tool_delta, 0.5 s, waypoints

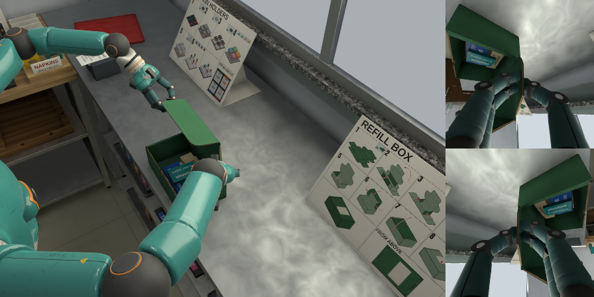R -8 775 662, 10 74 66, -99 10 5, 0, tips 0 -9 144, 12 6 146, -12 6 147. L -161 772 934, 62 74 -25, 46 -9 88, 0, tips 0 9 144, 12 -5 146, -12 -7 147. Base. Camera 948, 0 72 70, 100 0 0

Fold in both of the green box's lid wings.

R496530505504485541501t500516493i500489495m500484492 L497469506497484459500t500485492i500510494m500513494 B500499500
